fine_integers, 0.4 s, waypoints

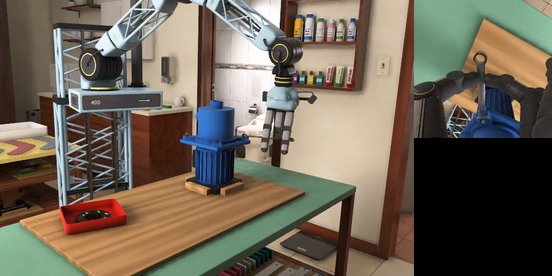R 767 387 989, -9 8 -99, 63 -77 -12, 5, tips 0 -17 159, 30 109 169, 0 11 160, -30 109 169. Base. Camera 1687 -441 1240, -84 50 -21, 51 86 2
76669,38664,98921,-28532,-10252,893,477,0,-1743,15881,3034,10915,16885,0,1064,16008,-3034,10890,16903,0,0,0

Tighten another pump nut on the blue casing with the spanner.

77510,37714,98878,-28941,-9249,837,0,0,-1161,15533,3034,10842,16926,0,822,15884,-3034,10828,16933,-8,0,5
